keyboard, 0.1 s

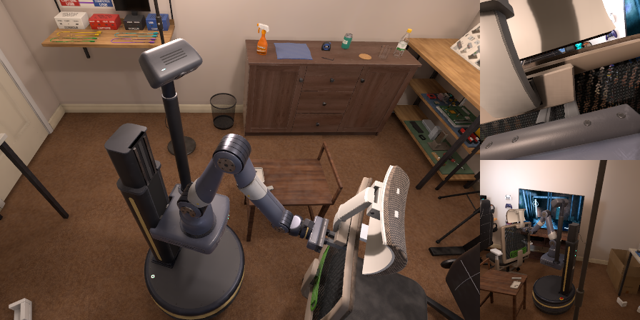R 387 826 382, 91 -5 -40, -40 0 -92, 15. Base. Camera 1783, 3 74 67, 100 -4 0

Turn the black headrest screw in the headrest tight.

> a12 f1 w5
